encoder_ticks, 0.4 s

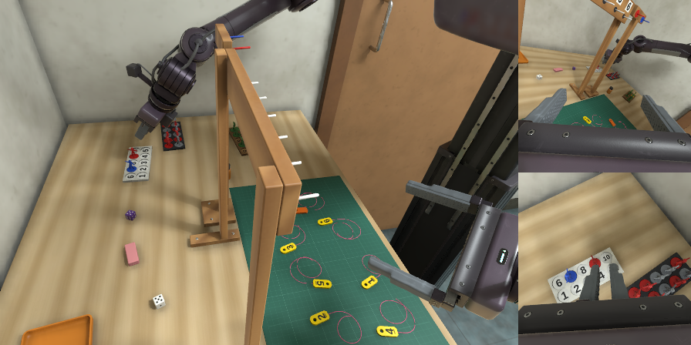R joints 4 53 -21 76 -24 -47 -84, 496 -550 79, 36 -45 -82, -73 -68 5, 14. L joints -17 59 -30 117 -20 26 -132, 337 65 238, 30 -94 -16, -85 -34 40, 110. Torso joints 873. Base. Camera 650 179 540, -46 -62 -64, -83 55 6
2092,2656,1814,2916,1774,1510,1093,14,1853,2723,1711,3379,1823,2344,550,110,873,0,0,2048

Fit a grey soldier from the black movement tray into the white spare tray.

2036,2618,1885,2987,1745,1335,1239,14,1854,2723,1711,3379,1822,2344,550,110,873,0,0,2048
